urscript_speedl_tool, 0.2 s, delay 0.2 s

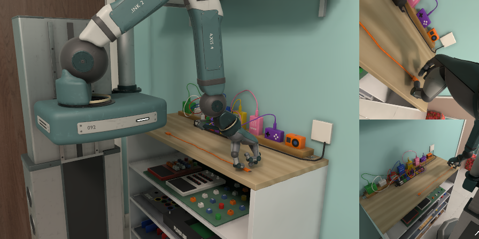R 207 368 871, 11 97 -20, 87 0 50, 8, tips 18 30 107, 18 63 108, 7 44 74. Base. Camera 376, 0 24 97, 100 -1 0

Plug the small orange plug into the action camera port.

speedl(in_tool([0.004, 0.001, 0.017, 0.00, 0.00, 0.00]), a=5)
rq_move(234)
set_thumb([0.000, 0.000, 0.000])
set_index([0.000, 0.000, 0.000])
set_middle([0.000, 0.000, 0.000])
set_base([0.000, 0.000, 0.00])
